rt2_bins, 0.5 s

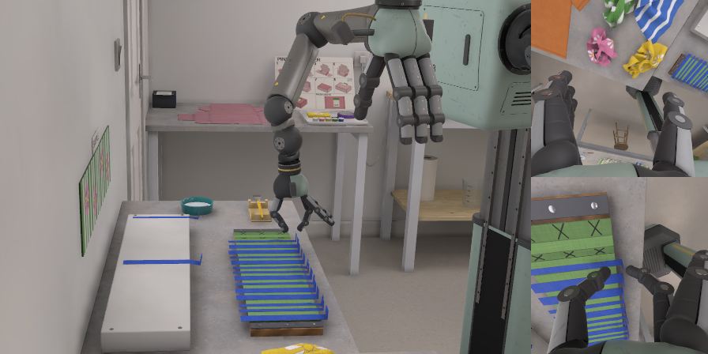R 269 -409 63, -10 3 -99, -95 31 10, 22, tips 0 -22 145, 23 100 131, 0 17 147, -23 98 133. L 547 423 528, 0 0 -100, 0 -100 0, 126, tips 0 76 145, 23 -74 147, 0 -74 147, -23 -74 147. Base. Camera 1093 1246 720, -39 -88 -27, -92 40 3

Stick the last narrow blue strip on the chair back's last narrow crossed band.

0 160 119 110 137 154 128 219 128 129 128 128 129 127 128 128 128 128 126 130 129 128 128 128 128 128 0 128 128 128 128 128 128 128 128 128 128 128 128 128 128 128
